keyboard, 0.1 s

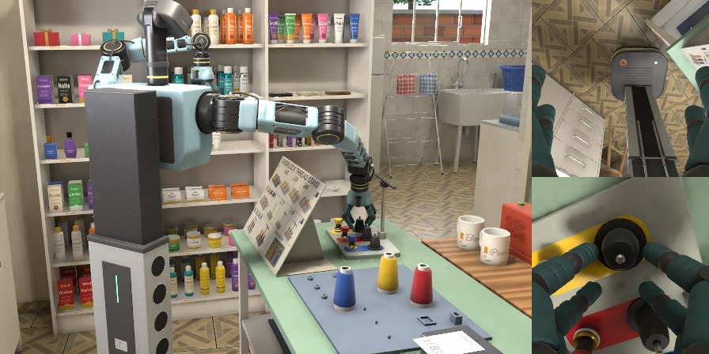R 315 621 1856, 5 98 20, 97 0 -24, 34, tips 19 -24 131, 19 25 131, -19 24 131, -19 -25 131. L -232 234 2101, 0 100 0, 87 0 -50, 112, tips 19 66 131, 19 -66 131, -19 -66 131, -19 66 131. Base. Camera 672, 0 24 97, 100 1 0

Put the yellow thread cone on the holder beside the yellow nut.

R> r5 s1 x1
